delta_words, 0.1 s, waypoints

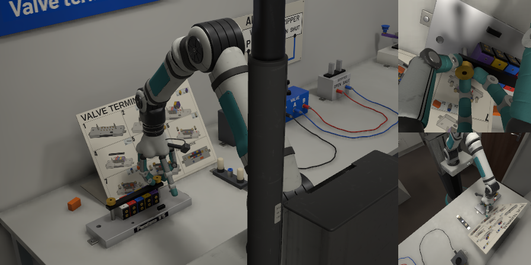R -151 840 1386, -1 100 0, -98 -1 -20, 21, tips 0 -18 147, 107 -35 135, 11 15 147, -10 15 146, -107 -35 134. Base. Camera 935, -2 45 89, 100 3 0

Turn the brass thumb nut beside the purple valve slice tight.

R up 1 cw 14 close 15t500509495i496501504m494492495r504493496l504501504 B501500500
